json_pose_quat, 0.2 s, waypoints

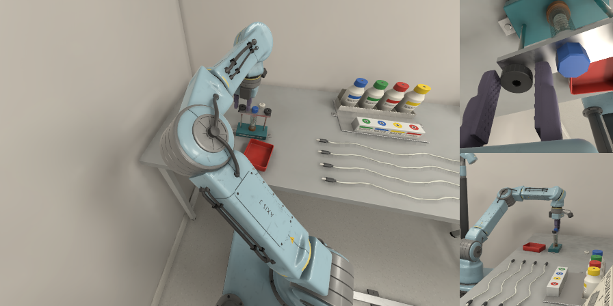R 498 241 125, 0 0 -100, -16 -99 0, 33. Camera 13 200 489, 60 12 -79, 20 -98 0
{"arm": {"position": [0.498, 0.241, 0.125], "rotation": [0.000, 0.997, -0.080, 0.000], "gripper": 0.033}}

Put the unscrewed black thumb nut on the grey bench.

{"arm": {"position": [0.494, 0.244, 0.125], "rotation": [0.000, 0.969, -0.245, 0.000]}}
